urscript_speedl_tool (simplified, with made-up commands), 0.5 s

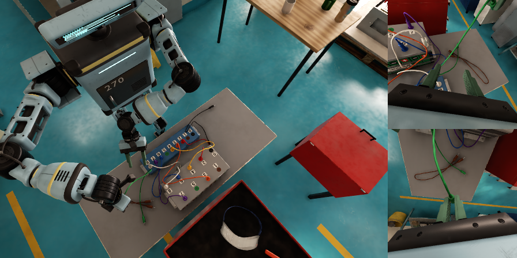R -281 872 41, -9 98 -17, 88 0 -47, 11. L -244 940 221, 11 70 -70, -99 0 -16, 54. Base. Camera 1149, 1 92 39, 100 -2 0

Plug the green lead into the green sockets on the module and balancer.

right: speedl(in_tool([0.028, -0.036, -0.163, 0.02, 0.52, 0.92]), a=5)
right: rq_move(255)
left: speedl(in_tool([0.070, 0.009, -0.022, -0.22, -0.01, 0.22]), a=5)
left: rq_move(120)
set_base([0.000, 0.000, 0.000])
